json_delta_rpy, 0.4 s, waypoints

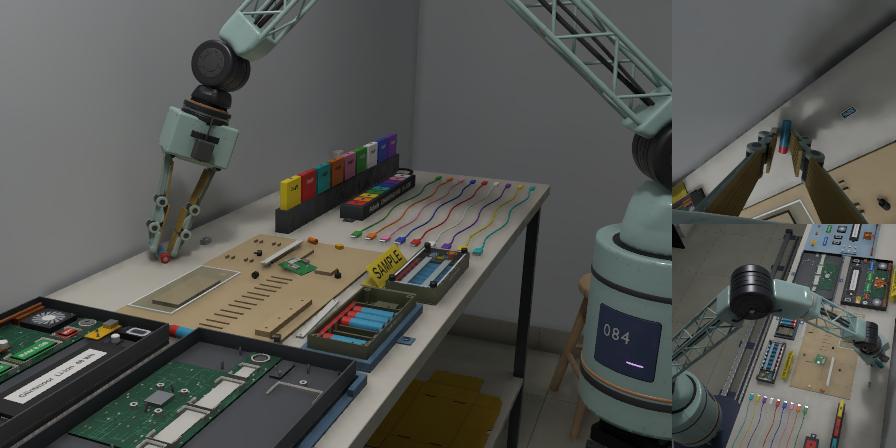R 762 -591 855, 33 -9 -94, -91 25 -34, 25. Base. Camera 1403 696 1299, -61 -74 -28, -78 63 2

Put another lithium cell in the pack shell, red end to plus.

{"arm": {"position": {"x": 0.0, "y": 0.0, "z": -5.8}, "rotation": {"roll": -0.1, "pitch": 0.0, "yaw": 0.0}}, "base": {"forward": 0.5, "left": 0.3, "turn_left": 0.0}}
